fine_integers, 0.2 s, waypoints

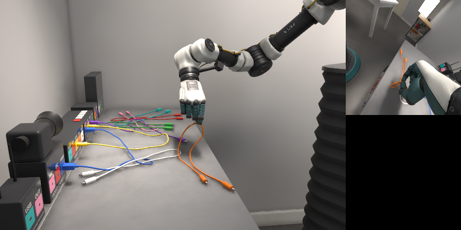R 425 -363 875, -2 2 -100, 54 84 0, 0, tips 17 40 107, 19 52 109, 7 46 61, -10 44 55, -22 42 50. Base. Camera 989 250 1132, -58 -77 -26, -80 61 0
42489,-36314,87459,-8784,-29917,-161,0,1729,3996,10737,1909,5156,10941,669,4561,6140,-1001,4364,5507,-2187,4179,5037,0,0,0

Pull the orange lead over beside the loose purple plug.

41323,-38120,84175,-6353,-30596,-112,0,2024,5660,9530,2297,3371,9428,666,4563,6209,-1018,4389,5514,-2186,4214,5023,25,-4,1
